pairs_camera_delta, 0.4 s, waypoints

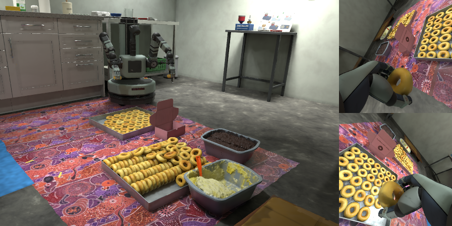R -463 -311 2340, -4 95 31, 45 30 -84, 61, tips 13 2 105, 18 76 106, 3 76 105, -10 72 102. L 13 -355 2533, -4 95 31, -29 -31 91, 60, tips 12 -3 104, 18 -76 105, 3 -76 105, -11 -70 102. Base. Camera 834, 4 -95 -31

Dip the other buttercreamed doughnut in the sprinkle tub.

R: position x=+1 y=+1 z=+0 rotation rx=+0.0 ry=+0.0 rz=+0.1 grip=-3 thumb thumb_x=+0 thumb_y=+2 thumb_z=+0 index index_x=+0 index_y=-1 index_z=+0 middle middle_x=+0 middle_y=-1 middle_z=+0 ring ring_x=+0 ring_y=+1 ring_z=+0 | L: position x=+1 y=+2 z=+0 rotation rx=+0.0 ry=+0.0 rz=+0.1 grip=-3 thumb thumb_x=+0 thumb_y=-2 thumb_z=+0 index index_x=+0 index_y=+2 index_z=+0 middle middle_x=+0 middle_y=+1 middle_z=+0 ring ring_x=+0 ring_y=+0 ring_z=+0 | base forward=+19 left=+52 turn_left=-2.7
